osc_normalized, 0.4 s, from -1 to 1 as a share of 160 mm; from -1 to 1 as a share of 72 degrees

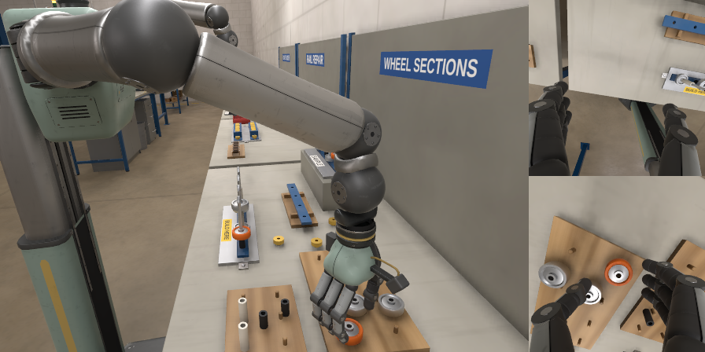R 538 -496 64, 1 0 -100, -91 -41 0, 71, tips 0 -45 145, 23 43 146, 0 44 147, -23 43 147. L 424 330 302, 1 0 -100, 0 -100 0, 126, tips 0 76 145, 23 -74 147, 0 -74 147, -23 -74 147. Base. Camera 332 -915 488, 15 93 -35, 98 -17 -5

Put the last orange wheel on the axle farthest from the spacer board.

[-0.006, 0.006, -0.163, 0.000, 0.000, 0.000, 0.18, 0.000, 0.026, 0.000, 0.000, -0.023, 0.000, 0.000, -0.028, 0.000, 0.000, -0.023, 0.000, 0.000, 0.000, 0.000, 0.000, 0.000, 0.000, -1.00, 0.000, 0.000, 0.000, 0.000, 0.000, 0.000, 0.000, 0.000, 0.000, 0.000, 0.000, 0.000, 0.000, 0.000, 0.000]
